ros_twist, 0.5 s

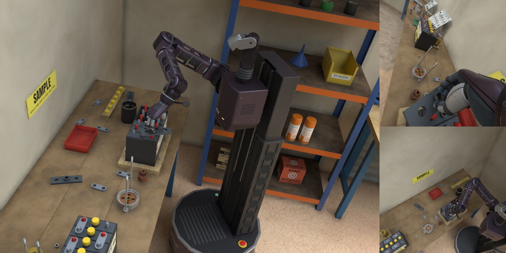R 445 66 1028, 0 0 -100, 94 35 0, 18, tips 13 23 105, 19 54 105, 5 53 105, -9 36 47, -18 35 43. Base. Camera 861 1284 2011, -34 -73 -59, -94 33 13

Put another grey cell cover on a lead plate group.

twist: {linear: {x: -0.001, y: 0.000, z: 0.000}, angular: {x: 0.00, y: 0.00, z: -0.01}}
gripper: {position: 0.002}
thumb: {thumb_x: 0.000, thumb_y: 0.000, thumb_z: 0.000}
index: {index_x: 0.000, index_y: 0.000, index_z: 0.000}
middle: {middle_x: 0.000, middle_y: 0.000, middle_z: 0.000}
ring: {ring_x: 0.000, ring_y: 0.000, ring_z: 0.000}
little: {little_x: 0.000, little_y: 0.000, little_z: 0.000}
cmd_vel: {linear: {x: -0.004, y: 0.043}, angular: {z: -0.440}}
